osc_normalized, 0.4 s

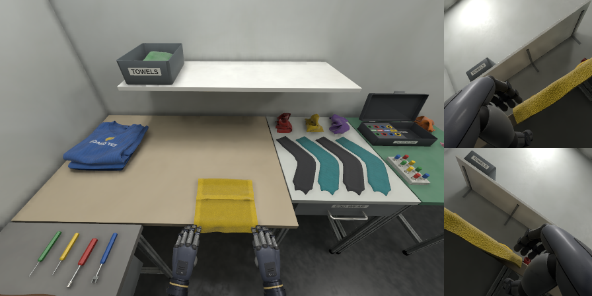R 373 -122 -9, 88 12 -45, 45 6 89, 48, tips 15 15 124, 21 78 125, 4 79 125, -13 79 122, -28 81 109. L 377 92 -12, 88 -16 -45, -45 8 -89, 48, tips 15 -15 124, 21 -78 126, 4 -78 125, -13 -79 122, -27 -81 109. Base. Head 0 43. Camera 132 0 665, 73 0 -68, 0 -100 0

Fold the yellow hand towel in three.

[0.161, 0.014, 0.041, 0.000, 0.000, 0.000, -0.01, 0.000, 0.000, 0.000, 0.000, 0.000, 0.000, 0.000, 0.000, 0.000, 0.000, 0.000, 0.000, 0.000, 0.000, 0.000, 0.158, -0.016, 0.028, 0.000, 0.000, 0.000, 0.01, 0.000, 0.000, 0.000, 0.000, 0.000, 0.000, 0.000, 0.000, 0.000, 0.000, 0.000, 0.000, 0.000, 0.000, 0.000, 0.000, 0.000, 0.000, 0.000, 0.000]
